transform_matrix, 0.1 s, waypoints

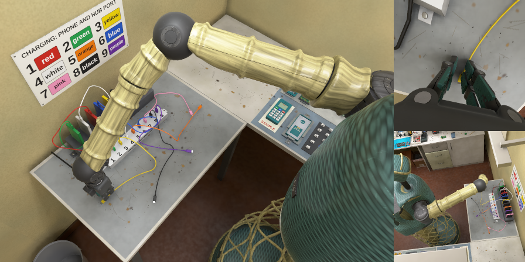R 763 52 26, -2 -6 -100, -97 25 0, 20. Camera 382 350 1117, 11 -52 -84, -94 -32 7
matrix: -0.246 -0.969 -0.017 0.763 -0.967 0.247 -0.063 0.052 0.065 0.001 -0.998 0.026; gripper: 0.020

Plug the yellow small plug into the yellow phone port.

matrix: -0.250 -0.968 -0.012 0.766 -0.966 0.250 -0.064 0.051 0.065 -0.004 -0.998 0.022; gripper: 0.009
